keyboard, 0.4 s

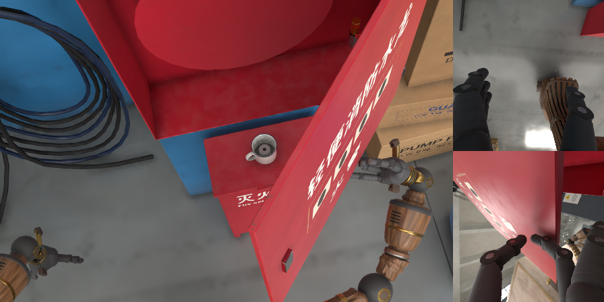R 213 1483 556, -70 -71 -1, -70 69 20, 6, tips 0 -12 145, 23 101 130, 0 11 147, -23 100 131. L -749 1792 364, 0 100 0, 98 0 18, 126, tips 0 76 145, 23 -74 147, 0 -74 147, -23 -74 147. Camera 1929, -10 92 38, 99 11 0

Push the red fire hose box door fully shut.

R> a28 r1 w16 k3 q1 x1
